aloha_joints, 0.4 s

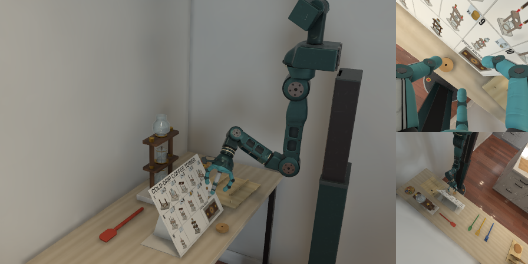R joints -6 -7 127 44 -101 102, 363 115 190, 24 9 -97, 11 -99 -6, 76, tips 0 -46 152, 40 23 152, -40 23 152. Torso joints 756. Base. Camera -160 1765 1094, 33 -88 -35, -93 -36 3
[-0.105, -0.121, 2.221, 0.776, -1.765, 1.774, 0.51, 0.000, -0.046, 0.152, 0.040, 0.023, 0.152, -0.040, 0.023, 0.152, 0.756, 0.000, 0.000, 0.000]

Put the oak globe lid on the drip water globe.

[-0.271, -0.103, 1.933, 0.730, -1.752, 1.647, 0.52, 0.000, -0.046, 0.152, 0.041, 0.023, 0.152, -0.040, 0.023, 0.152, 0.756, 0.000, 0.000, 0.000]
